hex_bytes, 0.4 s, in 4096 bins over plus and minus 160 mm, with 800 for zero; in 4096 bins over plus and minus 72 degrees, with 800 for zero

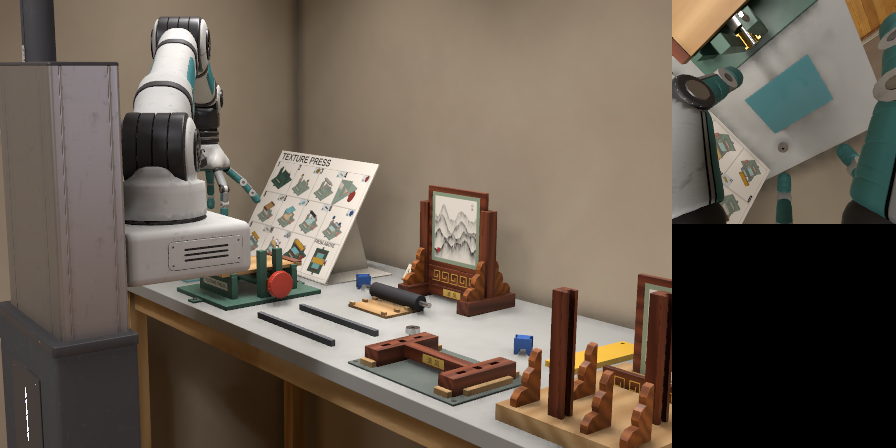R -298 332 2143, 0 100 -1, -61 1 79, 129, tips 0 -74 147, 111 -36 130, 42 58 147, -42 58 147, -111 -37 129. Base. Camera 494, 0 17 99, 100 0 0

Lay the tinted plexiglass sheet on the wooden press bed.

7D9965B5E8008008002FD800800800800800800800800800800800800800800800800800800
